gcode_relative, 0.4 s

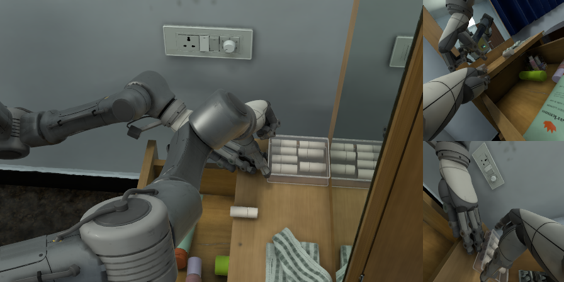R 607 333 672, 42 0 -91, 6 100 3, 73, tips 9 -10 133, 16 110 135, 6 47 80, -10 44 71. L 515 345 570, 39 -23 -89, -82 35 -45, 37, tips 30 -105 101, 28 -152 108, 6 -163 112, -18 -155 108. Camera 594 -451 1547, -8 67 -74, 99 10 -2

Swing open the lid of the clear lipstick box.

T1 G91 G1 X-0.6 Y3.2 Z-12.8
T2 G91 G1 X-0.1 Y0.1 Z0.0 A0.0 B0.0 C0.0 S39.6
T2 M100 (ring) -1.5 -0.5 -2.6
